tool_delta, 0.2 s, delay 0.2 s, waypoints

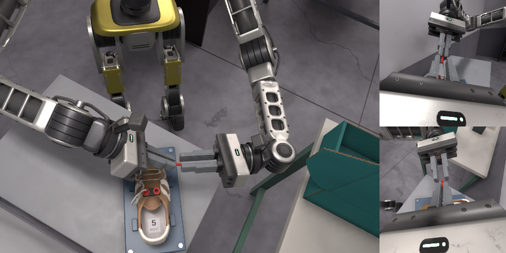R 10 573 179, 79 60 -9, 13 -32 -94, 5. L 47 578 182, -99 -5 -11, -12 31 94, 16. Base. Camera 1647, 9 91 41, 100 -9 0

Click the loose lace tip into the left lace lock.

R495503504507492487495 L482503482501500500500 B500500500
